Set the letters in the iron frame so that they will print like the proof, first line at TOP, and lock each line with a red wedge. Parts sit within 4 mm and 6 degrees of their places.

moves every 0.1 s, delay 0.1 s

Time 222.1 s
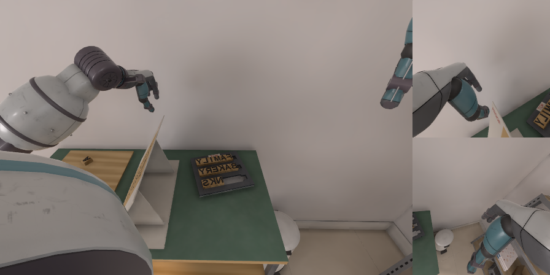C537 R585534326500600500574500568119t521486652i530630654m506630655e638526232 L450586413516595528487530405029t521476653i522408655m509446593e360595304

L442541503498507504500e491511456
L443543504496507505500
L443542505495508506500
L442543505495508506500
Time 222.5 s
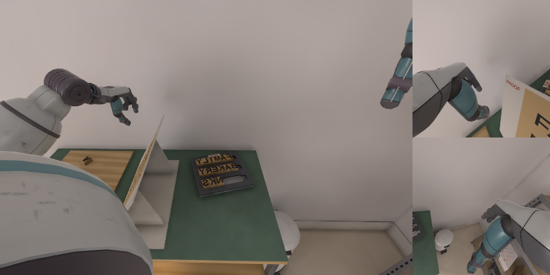C537 R585534326500600500574500568119t521486652i530630654m506630655e638525231 L426602413514596524476526406029t521476653i522408655m509446593e356601285

L443542505495507506500
L444542505494507506500
L444543506493507506500
L443543506494507506500
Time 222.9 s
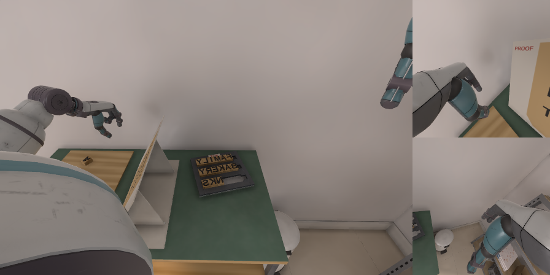C537 R585534326500600500574500568119t521486652i530630654m506630655e638526231 L403619414508599515465517408029t521476653i522408655m509446593e354599279

L443543505494507505500
L443543504495508505500
L444542505496508504500
L446541505497507503500
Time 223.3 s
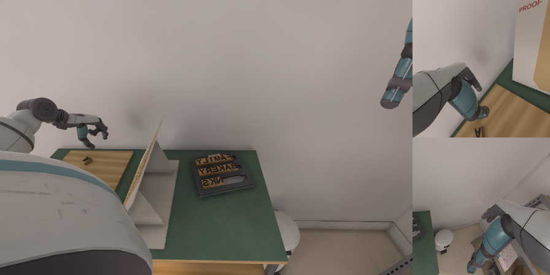C537 R585534326500600500574500568119t521486652i530630654m506630655e638526231 L379637416503600506454506411029t521476653i522408655m509446593e354598280

L453537504498506502500
L462532502499505501500
L476523502
L488517501500501501500
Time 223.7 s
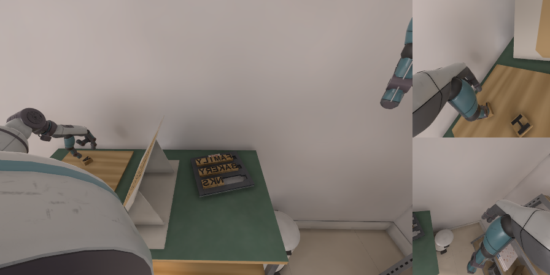C537 R585534326500600500574500568119t521486652i530630654m506630655e638525231 L360652417501600502446503416029t521476653i522408655m509446593e356600285

L497509500
hold
hold
L500500500
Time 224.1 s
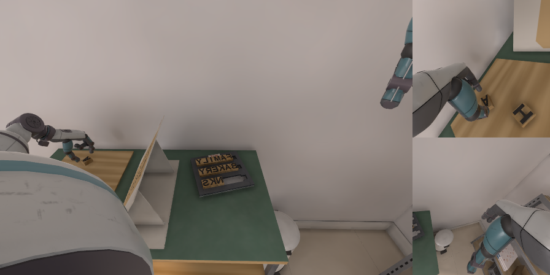C537 R585534326500600500574500568119t521486652i530630654m506630655e638525231 L357657417501600502445502416029t521476653i522408655m509446593e357601286

hold
L499501500
L499503500
L499507500
